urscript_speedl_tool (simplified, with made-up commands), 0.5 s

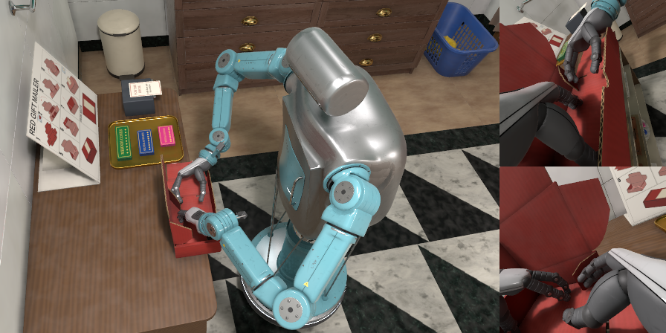R -87 1194 799, 11 36 -92, -99 7 -9, 49, tips 15 14 124, 21 78 125, 4 79 125. L -58 1220 698, -2 100 2, 73 3 -69, 96, tips 15 13 123, 22 -106 124, 4 -110 125. Base. Camera 1234, 7 78 62, 100 -8 0

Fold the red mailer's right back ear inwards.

right: speedl(in_tool([-0.007, -0.006, -0.020, 0.11, 0.00, -0.04]), a=5)
right: rq_move(122)
right: set_thumb([0.000, 0.000, 0.000])
right: set_index([0.000, 0.000, 0.000])
right: set_middle([0.000, 0.000, 0.000])
left: speedl(in_tool([0.001, 0.000, 0.001, 0.00, -0.01, 0.00]), a=5)
left: rq_move(13)
left: set_thumb([0.001, -0.003, 0.001])
left: set_index([0.000, 0.000, 0.000])
left: set_middle([0.001, 0.006, 0.000])
set_base([0.000, 0.000, 0.000])
